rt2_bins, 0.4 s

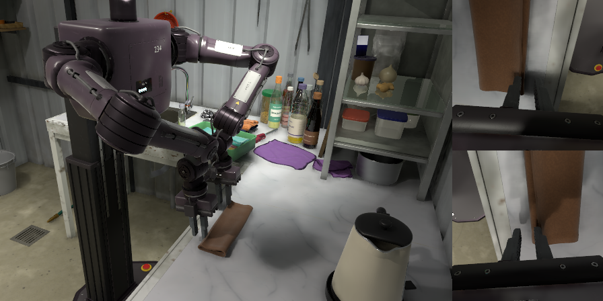R 354 -84 37, 12 1 -99, 99 6 12, 20. L 342 101 36, 12 1 -99, -99 -6 -12, 20. Camera 753 -802 676, -38 83 -42, 90 44 5

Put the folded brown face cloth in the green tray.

0 125 128 141 127 132 128 209 125 128 141 128 133 128 209
